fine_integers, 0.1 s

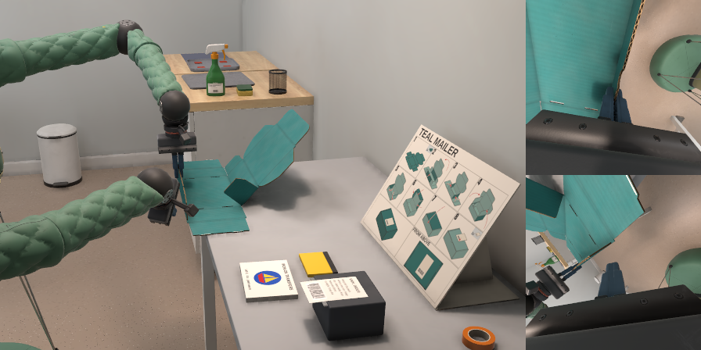R 621 -225 48, 22 73 -64, -35 -56 -75, 0. L 664 31 56, 0 0 -100, -100 1 0, 3. Base. Camera 532 -1685 700, 21 91 -36, 97 -22 0
62119,-22527,4801,-22086,5228,-632,0,66437,3110,5552,-22073,22304,-15,253,0,0,0

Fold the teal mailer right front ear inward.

63211,-19182,3501,-22123,5043,-517,22,66560,3148,5399,-22105,22323,84,12,-14,-5,-6
